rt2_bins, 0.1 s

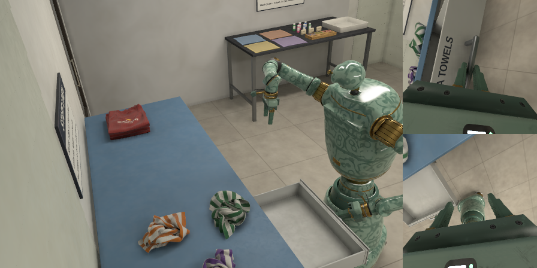R 459 -196 1087, 9 -2 -100, -23 -97 0, 80. L 307 223 705, 75 -49 -43, -50 0 -87, 16. Base. Camera 1226 1242 1986, -23 -83 -51, -94 32 -9

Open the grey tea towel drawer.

0 128 128 128 128 128 128 70 126 128 128 128 128 128 255 128 128 128
